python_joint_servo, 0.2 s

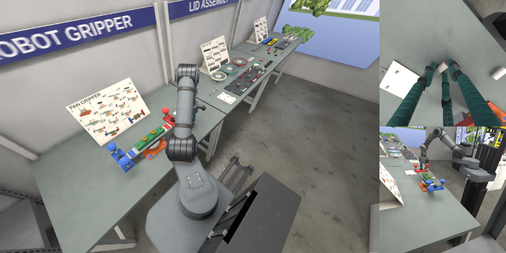R joints 24 27 51 97 -10 38 -144, 451 -377 21, -1 0 -100, -99 11 0, 38. Torso joints 812. Base. Camera -7 113 792, 44 -47 -77, -73 -69 0
arm.servo_j([0.425, 0.472, 0.884, 1.692, -0.180, 0.658, -2.518])
arm.gripper.move(0.038)
torso.move(0.812)
base.move(0.000, 0.000, 0.000)

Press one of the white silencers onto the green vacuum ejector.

arm.servo_j([0.422, 0.476, 0.900, 1.695, -0.172, 0.631, -2.512])
